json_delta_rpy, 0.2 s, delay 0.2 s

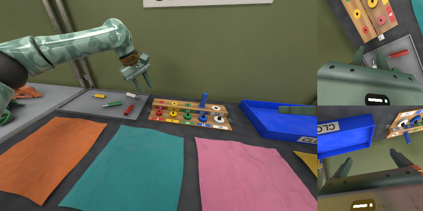R 645 -274 131, 74 34 -58, -37 93 8, 110. L 671 233 105, 24 -28 -93, -77 53 -36, 36. Base. Head 20 36. Camera 287 30 316, 76 28 -58, 34 -94 0

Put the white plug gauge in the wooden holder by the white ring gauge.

{"left": {"position": {"x": 7.2, "y": 16.9, "z": -5.0}, "rotation": {"roll": -3.3, "pitch": 4.4, "yaw": 4.8}, "grip": 0.30}}
